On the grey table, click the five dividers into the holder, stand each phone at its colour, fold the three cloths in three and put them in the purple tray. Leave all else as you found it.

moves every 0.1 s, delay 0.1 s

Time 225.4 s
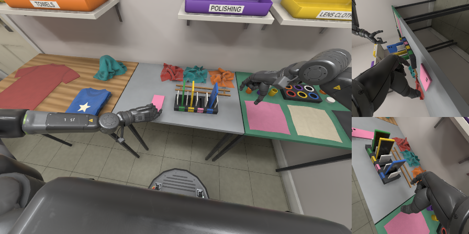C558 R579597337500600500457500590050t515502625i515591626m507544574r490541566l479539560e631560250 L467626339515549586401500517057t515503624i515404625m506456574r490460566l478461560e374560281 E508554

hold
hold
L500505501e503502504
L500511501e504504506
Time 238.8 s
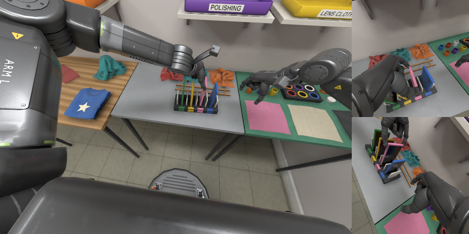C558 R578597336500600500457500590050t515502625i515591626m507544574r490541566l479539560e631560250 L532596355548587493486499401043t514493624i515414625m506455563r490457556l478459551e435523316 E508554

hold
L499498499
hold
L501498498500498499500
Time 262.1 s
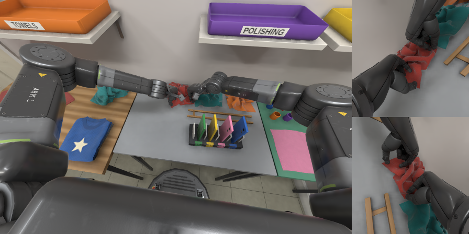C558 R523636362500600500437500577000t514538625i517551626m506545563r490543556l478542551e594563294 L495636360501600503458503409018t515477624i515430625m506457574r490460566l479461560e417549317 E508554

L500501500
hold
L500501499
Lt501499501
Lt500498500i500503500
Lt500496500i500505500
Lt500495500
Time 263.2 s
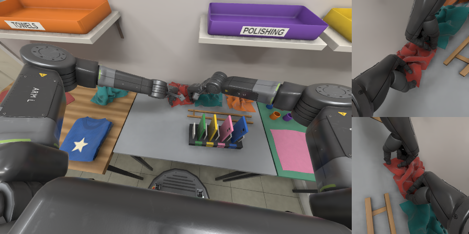C558 R523636362500600500436500577000t514538625i517551626m506545563r490543556l478542551e594563294 L495636360501600503458503409010t514472624i515437626m506457574r490460566l479461560e418550317 E508554

Lt501496500i501505500
Lt500496500i500505500
Lt500496500i500505500
Lt500495500i500506500
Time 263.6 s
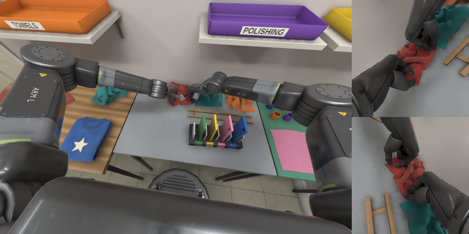C558 R523636362500600500436500577000t514538625i517551626m506545563r490543556l478542551e594563294 L495636360501600503458503409003t515468624i516442626m506457574r490460566l479461560e418550317 E508554

Lt501495500i501506500
Lt500495500i501507499
Lt500495500i501507498
Lt500495500
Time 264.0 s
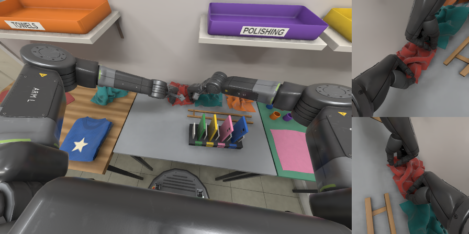C558 R523636362500600500436500577000t514538625i517551626m506545563r490543556l478542551e594563294 L495636360501600503458503409000t515462625i517450625m506457574r490460566l479461560e418550317 E508554

Lt500494500
Lt500493499
Lt500492499
Lt501494498i501504499
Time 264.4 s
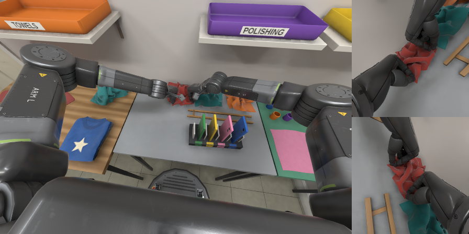C558 R523636362500600500436500577000t514538625i517551626m506545563r490543556l478542551e594563294 L495636360501600503458503409000t514460626i517450625m506457574r490460566l479461560e418550317 E508554

Lt502489496i502510497m500500498r500499498l500500498
Lt503484493i503516493m500500497r500500497l501500497
Lt502483493m500500497
Li503516493m500500497r500500497l501499497
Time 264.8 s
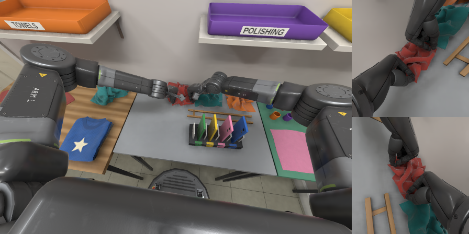C558 R523636362500600500436500577000t514538625i517551626m506545563r490543556l478542551e594563294 L495636360501600503458503409000t514459625i517451625m506456572r490460564l479461558e418550317 E508554

Lt504481494i503514494m500500497r500500497
Lt504481494m500500497l500500498
Lm500500497r500500497l500500498
Lm500500497l500500498
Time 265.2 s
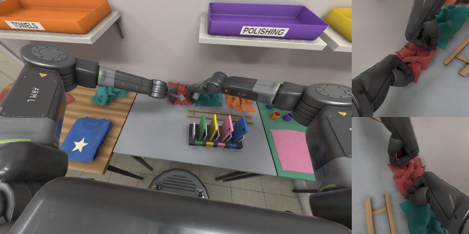C558 R523636362500600500436500577000t514538625i517551626m506545563r490543556l478542551e594563294 L495636360501600503458503409000t513459625i517451625m506456568r491460561l479460555e418550317 E508554

Lm500500497r499500497l500499498
Lm500500497r499499498l500499498
Lm500499498l500499498
Lm500499498r500499499
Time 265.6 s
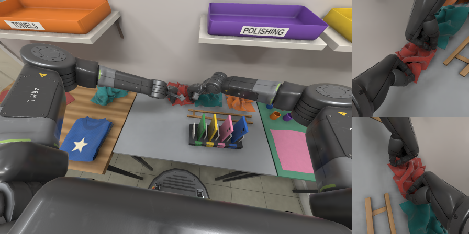C558 R523636362500600500436500577000t514538625i517551626m506545563r490543556l478542551e594563294 L495636360501600503458503409000t513459625i517451625m506456564r490459558l478459552e418550317 E508554

Lr500499499l500499499
Lr500499499
Lr500499499
Lr500498499
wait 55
R501500499 L499500500
R501498499 L499498500
R501496499 L499496500
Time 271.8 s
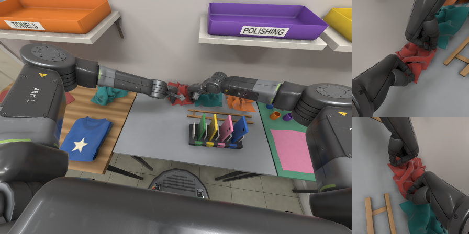C558 R523636362500600500436500577000t514538625i517551626m506545563r490543556l478542551e594563294 L495636360501600503458503409000t513459625i517451625m506455563r490457556l478458551e418550317 E508554

R500494499 L500494499
R500492499 L500492498
R500491499 L500491498
R500492499 L500492499
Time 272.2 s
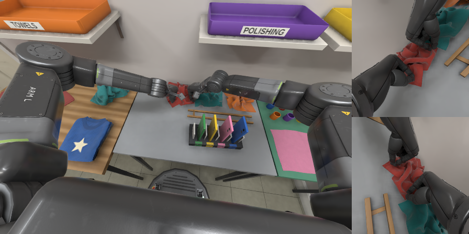C558 R523633362500600500437500577000t514538625i517551626m506545563r490543556l478542551e595562293 L495633360501600503458503409000t513459625i517451625m506455563r490457556l478458551e417548317 E508554

R500493499 L501493500
R500495499 L500495500
R500496499 L500496499t503497499i500499500m500501504r500502504l501501503
L500497499t502498499i500498500m500501507r500502506l501502505
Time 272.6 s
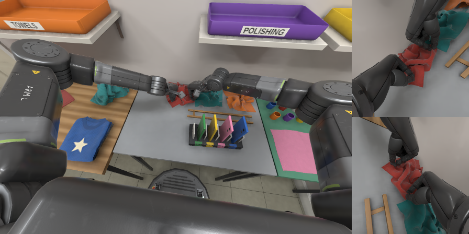C558 R523631362500600500437500577000t514538625i517551626m506545563r490543556l478542551e595561293 L495631360501600503458503409000t513459625i517450625m506455563r490457556l478458551e416547316 E508554

R500498499 Lt502496498i501501499m500501507r500502507l501502505
Lt501494498i501505499r500501503
Lt502494498m500500501l500500501
Lt502495499i501505499m500500499r500500499l500500499
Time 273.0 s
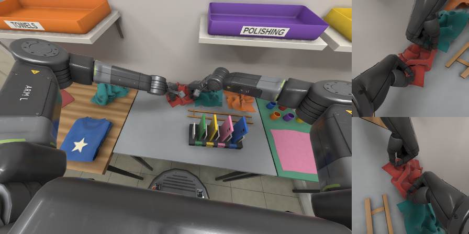C558 R523631362500600500437500577000t514538625i517551626m506545563r490543556l478542551e595560293 L495631360501600503458503409000t513458624i517448626m506457570r490459562l479460557e416547316 E508554

R500499499499501502500 L499499499500497499500t502502499i500498500m500499500r499500500l501500500
R501498499499502503500 L499500499500494497500t501515500i498485501m500500503r500500502l500500502
R502499499499503503500 L498500499500491496500t501523500i498476501m500500504l500501503
R501499499499503504500 L497500500500488496500i498475500m500500504r500500502
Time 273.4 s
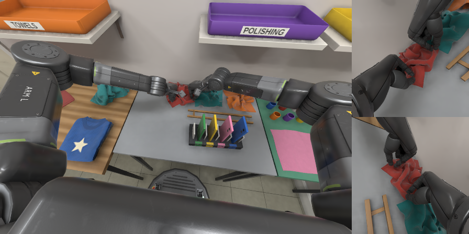C558 R523631362497600499438499579000t514538625i517551626m506545563r490543556l478542551e596561293 L495631360504600503464504407002t515466624i516441627m506456572r490459563l479460557e416548316 E508554

R501499499498503504500 L497500500500486495500i499487499r500500502e500506500
R501498499498502504500 L497500500500484494500l500500501
R501498499499502503500 L497500499499484494500i500501499
R501499499499503503500 L497501499499484495500
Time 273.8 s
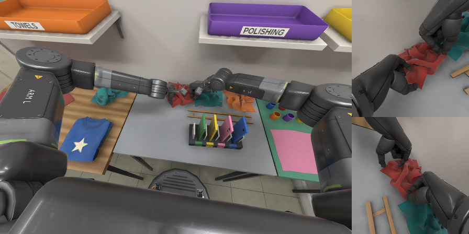C558 R523631362491600497441498581000t514538625i517551626m506545563r490543556l478542551e597562292 L494632361511599504486506401027t515482625i515423626m506456575r490459565l478461559e415551316 E508554

R501499499499503504500 L497500500500484495500
R501499499498503504500 L497501500500484494500t500499500
R501498500498502503500 L497500500500485494500i500501500e503505501
R501498500499502503500 L497501499499485495500
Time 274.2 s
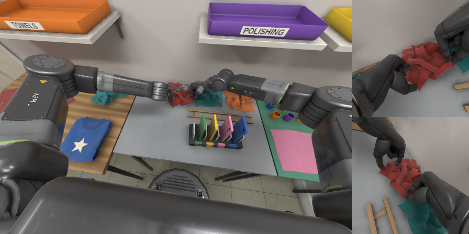C558 R523630362486599495445497583000t514538625i517551626m506545563r490543556l478542551e598563291 L492632361518598507510505401027t515482625i515424626m506456575r490459566l478461560e415555316 E508554

R502499499499503504500 L497500499499484495500
R502499499499503504500 L497501499500484494500
R501499499498502504500 L497500500500486494500
R500499499498502503500 L497500500500487496500
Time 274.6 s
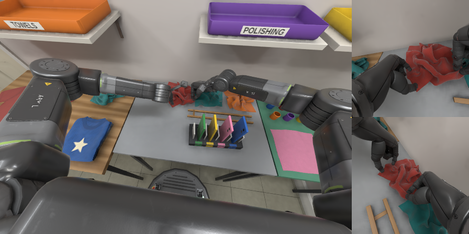C558 R524630362480598493448495586000t514538625i517551626m506545563r490543556l478542551e599564290 L491633361525596511535502406026t515482625i515425626m506456575r490459566l478461560e416559316 E508554

R501498499499503503500 L498500500500489497500
R501498499499503503500 L499500499500493497500
L499499499500496498500
R500499499500500501500
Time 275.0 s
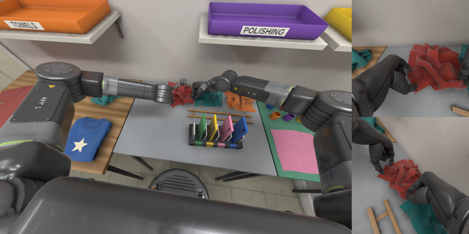C558 R524630362476597492452495587000t514538625i517551626m506545563r490543556l478542551e600565289 L491633362528595514546500411026t515482625i515425626m506456575r490459566l478461560e416561316 E508554

hold
hold
L500502499
L500505499
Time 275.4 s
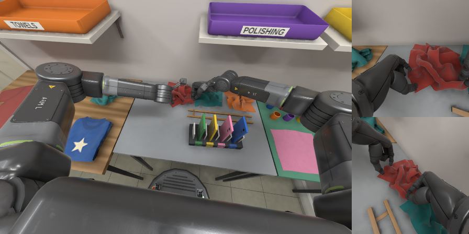C558 R524630362475597492451494587000t514538625i517551626m506545563r490543556l478542551e600565289 L491633362528595514546500411026t515482625i515425626m506456575r490459566l478461560e416561316 E508554

L500506499
L500505499
L500503499e503499501
L500502499
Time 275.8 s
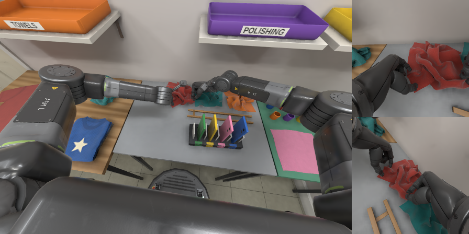C558 R524630362476597492451495587000t514538625i517551626m506545563r490543556l478542551e600565289 L491636361528595514546500411026t515482625i515425626m506456575r490459566l478461560e417562316 E508554

hold
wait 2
Lt500497500i500503500
Lt500492500i500509500
Lt500498500i500502500
